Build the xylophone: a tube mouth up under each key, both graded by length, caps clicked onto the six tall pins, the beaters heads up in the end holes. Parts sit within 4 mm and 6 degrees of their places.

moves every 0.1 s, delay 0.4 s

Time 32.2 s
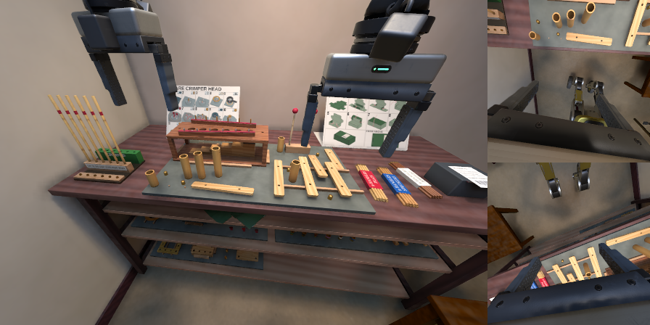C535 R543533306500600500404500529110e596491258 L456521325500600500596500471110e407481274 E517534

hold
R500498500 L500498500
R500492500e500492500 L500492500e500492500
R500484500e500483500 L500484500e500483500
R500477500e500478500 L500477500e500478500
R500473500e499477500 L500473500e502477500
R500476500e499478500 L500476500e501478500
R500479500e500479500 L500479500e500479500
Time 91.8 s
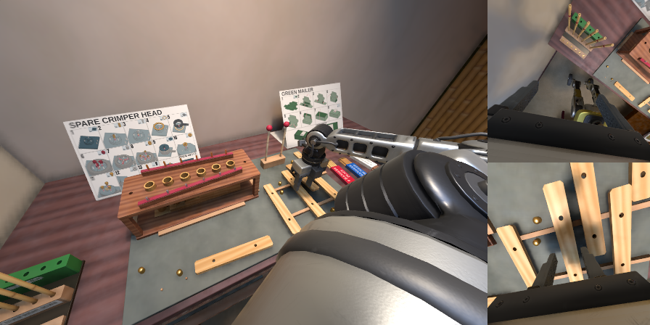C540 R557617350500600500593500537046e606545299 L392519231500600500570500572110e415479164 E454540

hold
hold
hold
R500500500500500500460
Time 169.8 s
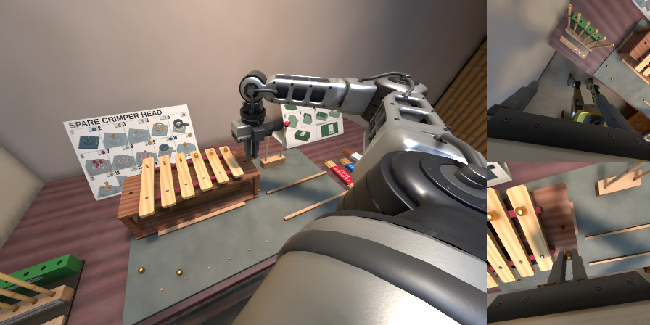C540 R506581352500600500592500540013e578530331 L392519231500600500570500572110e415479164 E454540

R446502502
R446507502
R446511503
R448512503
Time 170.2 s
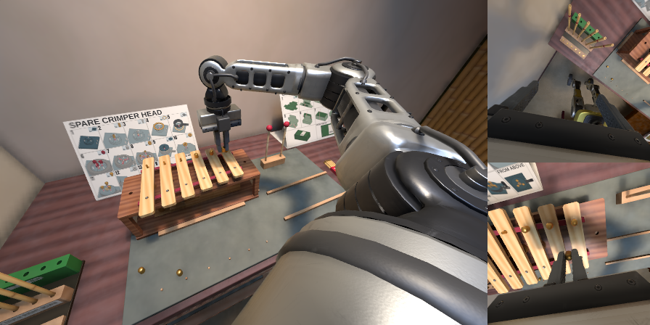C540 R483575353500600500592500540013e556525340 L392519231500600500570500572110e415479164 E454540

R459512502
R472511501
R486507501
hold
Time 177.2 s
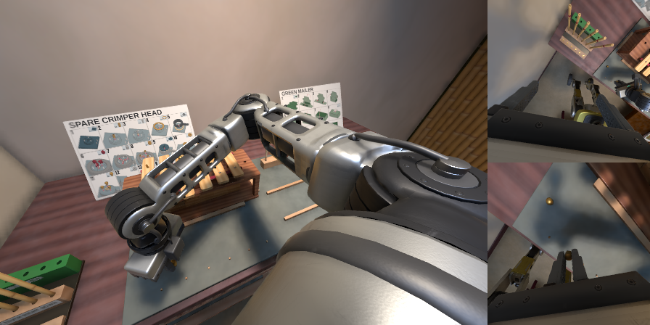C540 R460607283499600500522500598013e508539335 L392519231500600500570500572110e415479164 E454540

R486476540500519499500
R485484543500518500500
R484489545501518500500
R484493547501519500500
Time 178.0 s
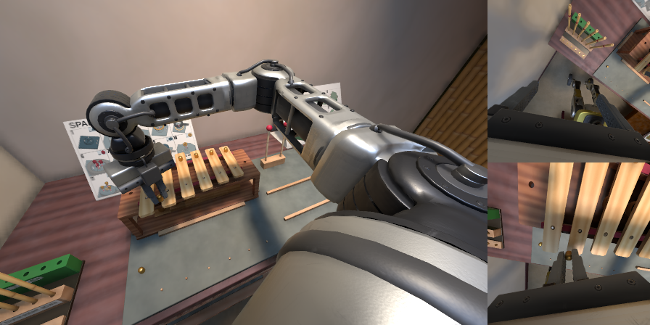C540 R450581310500600500567500575013e517525338 L392519231500600500570500572110e415479164 E454540

R483501549501513500500
R486503539501510501500
R490505527501506501500
R495503514
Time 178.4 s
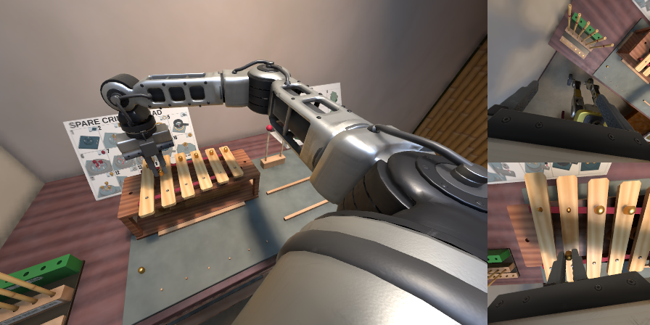C540 R442580334501600499586500551013e515525338 L392519231500600500570500572110e415479164 E454540

R498501505
hold
hold
R500503499
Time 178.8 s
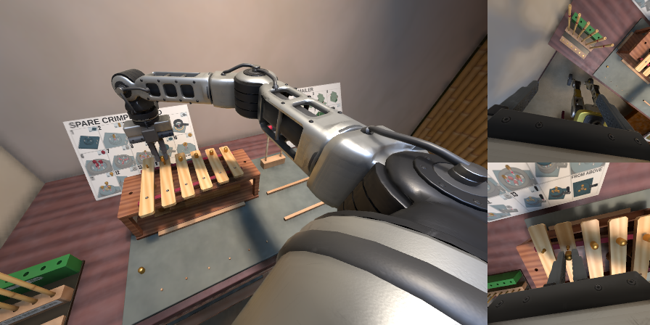C540 R437581349500600500592500540013e508526335 L392519231500600500570500572110e415479164 E454540

R500505500
R500507500
R500507500
R500508500
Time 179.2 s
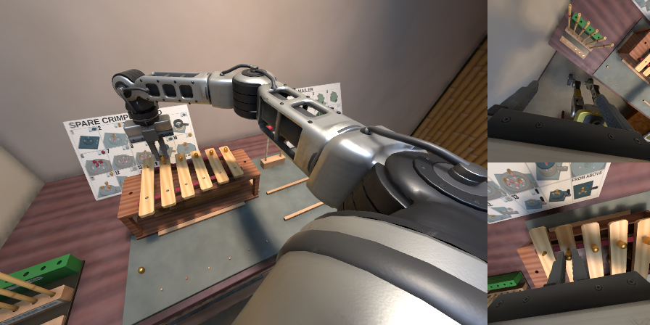C540 R437581350500600500592500540013e507527335 L392519231500600500570500572110e415479164 E454540

R500507500
R500504500
hold
hold
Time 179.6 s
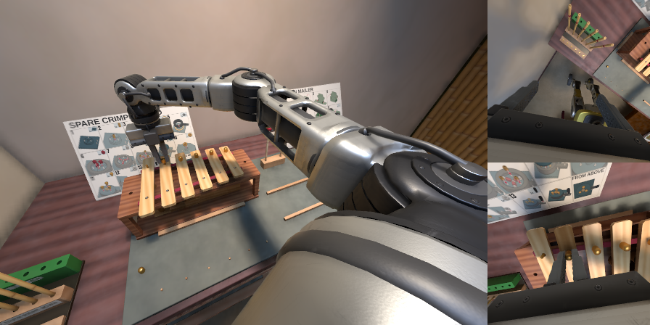C540 R437584350500600500592500540013e507528335 L392519231500600500570500572110e415479164 E454540

R500502500500500500511
hold
hold
hold
R500493499
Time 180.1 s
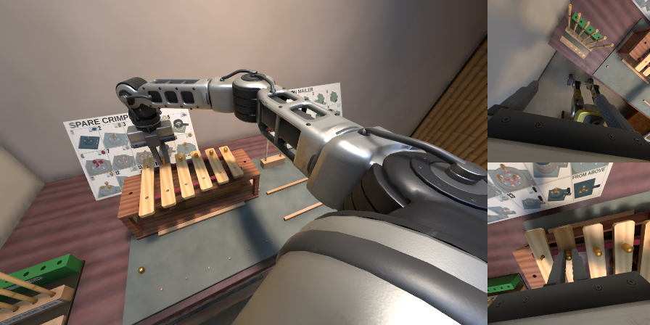C540 R437585350500600500592500540013e507529335 L392519231500600500570500572110e415479164 E454540

R500481497
R499477485500497500500
R498483467500493500500e502487500
R498492454500490499512
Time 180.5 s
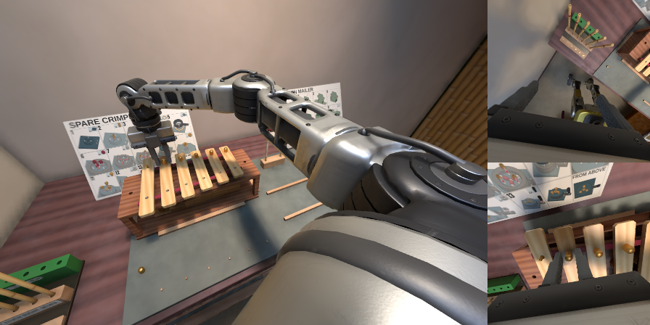C540 R437586350500600500592500540024e507529335 L392519231500600500570500572110e415479164 E454540

R498498449500488499500
R497501449500487500500
R497503449499486500500
R498504449499485500500
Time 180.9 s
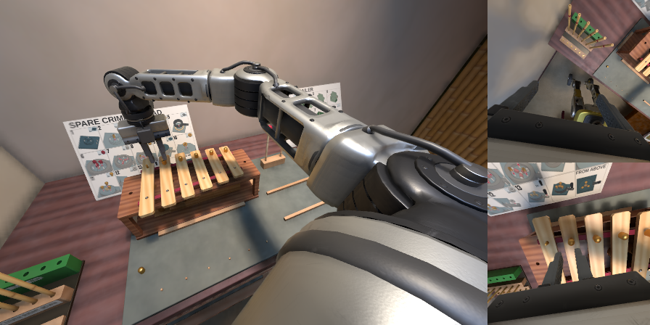C540 R436579345500600500590500543024e508524335 L392519231500600500570500572110e415479164 E454540

R498506449500484500500
R498508450500484500500
R498511450499483500500
R498518453499483500500
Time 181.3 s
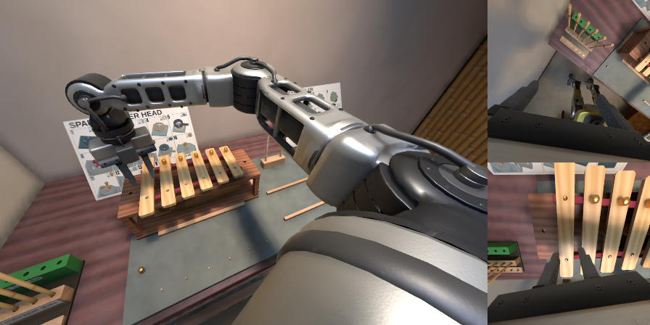C540 R435578321500600501579500561036e506523334 L392519231500600500570500572110e415479164 E454540

R498528459500484500500
R498537469500485500500
R499544480499486500500
R500549490499488500500
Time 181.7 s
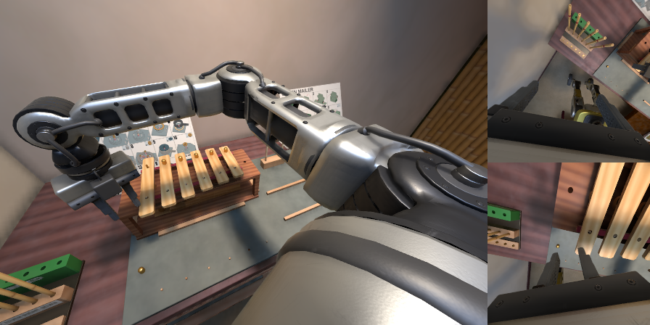C540 R435581301500600501565499576036e499524330 L392519231500600500570500572110e415479164 E454540

R500550496500489500500
R500544499500491500500
R500535500500494500500
R500522501500497500500
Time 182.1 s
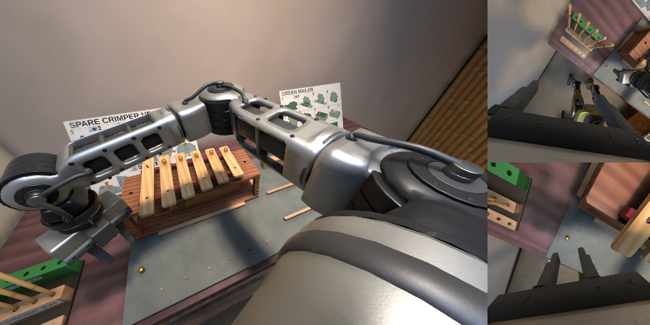C540 R434597285500600500542500591036e492532326 L392519231500600500570500572110e415479164 E454540

R500509501
hold
R500500500500500501500
hold
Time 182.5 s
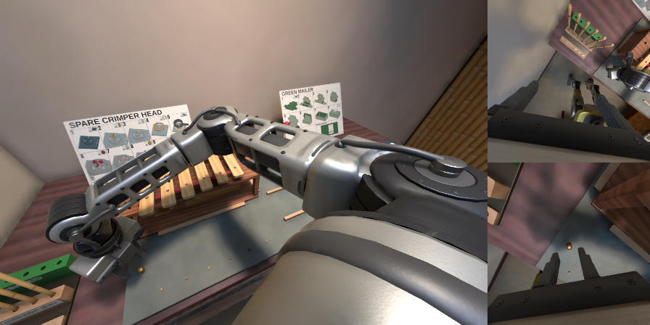C540 R434616284501600500530500595036e491542323 L392519231500600500570500572110e415479164 E454540

hold
R500507500
R500514500
R501516500
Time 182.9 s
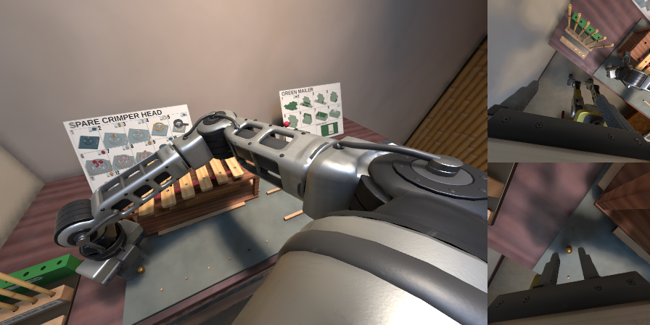C540 R434618284500600500529500596036e491544323 L392519231500600500570500572110e415479164 E454540

R500513500
R500507500
R500502500
hold
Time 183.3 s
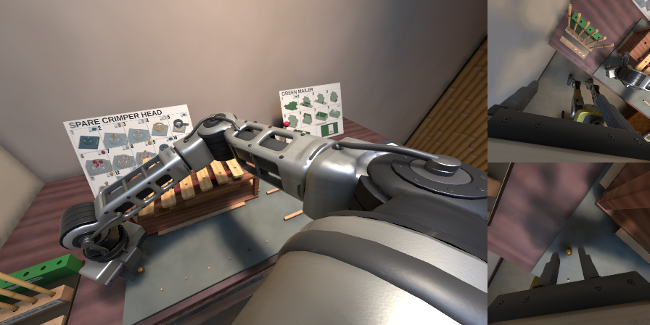C540 R434621284500600500529500596036e491545323 L392519231500600500570500572110e415479164 E454540

R500500500500500500464
hold
hold
hold
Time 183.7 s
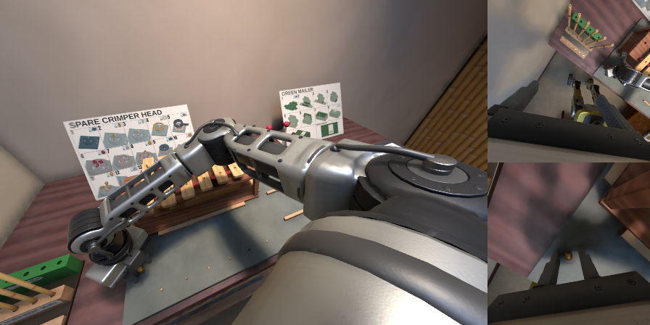C540 R434625284500600500529500596036e491547322 L392519231500600500570500572110e415479164 E454540

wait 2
R500489500
R499477501500501500500
R497464505500505500500
R495456510500510499500e503474507
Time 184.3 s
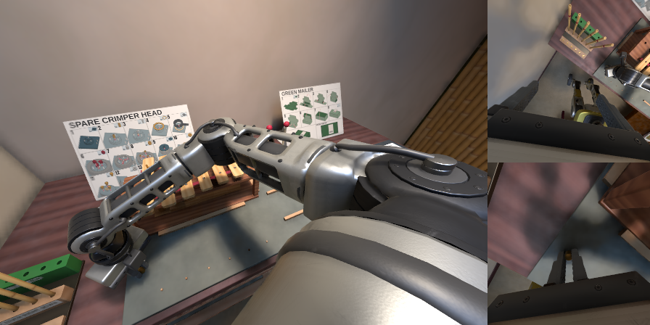C540 R434625284500600500529500596013e491547322 L392519231500600500570500572110e415479164 E454540

R491453516500513499500e503472506
R487455522500515500500
R485460528500516500500
R484464532500517500500
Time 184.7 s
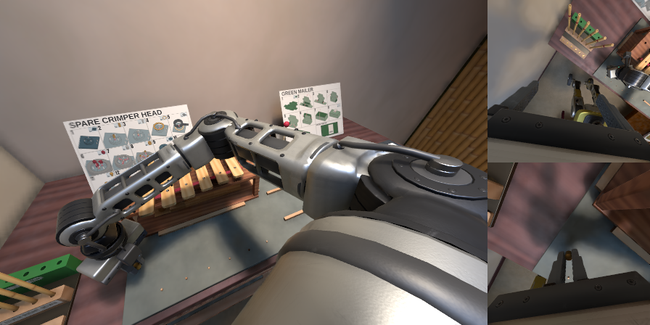C540 R434618284500600500530500595013e491543324 L392519231500600500570500572110e415479164 E454540

R486467536500518500500
R488471538500518500500
R491477542501518500500
R494481546501518500500
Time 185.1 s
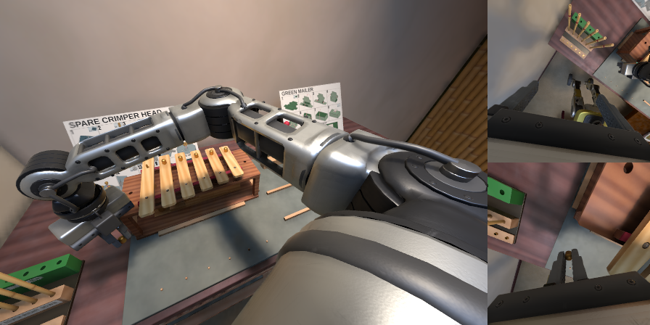C540 R428596294500600500552500586013e492532326 L392519231500600500570500572110e415479164 E454540

R498487549500517500500
R501493552500517500500
R504498553501515500500
R505501550501513500500
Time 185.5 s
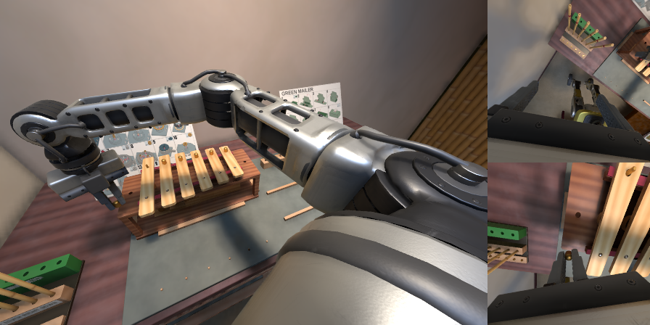C540 R423585308500600500570500571013e493526326 L392519231500600500570500572110e415479164 E454540

R504503540501509500500
R502504528500505500500
R501503514500502500500
hold
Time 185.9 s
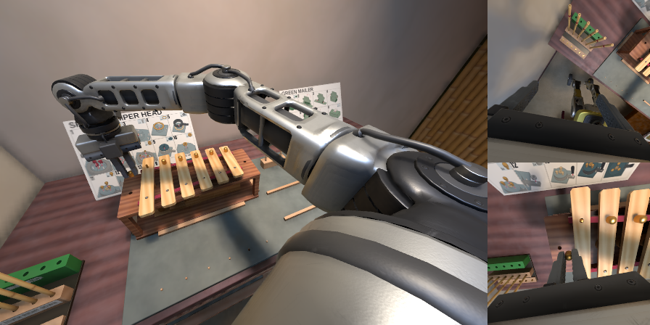C540 R423580332500600500588500548013e495525327 L392519231500600500570500572110e415479164 E454540

hold
hold
hold
R499502500
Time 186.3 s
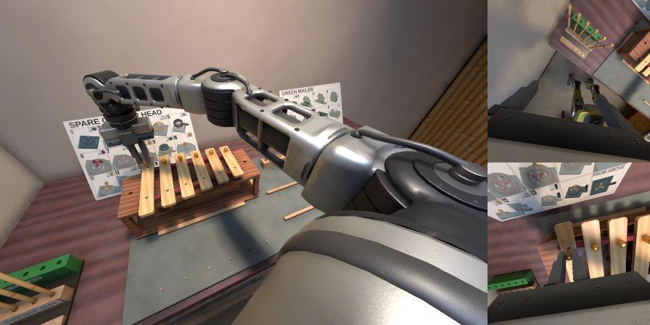C540 R424581345500600499592500540013e494527327 L392519231500600500570500572110e415479164 E454540

R499505500
R500507500
R500508500
R500508500
R500507500
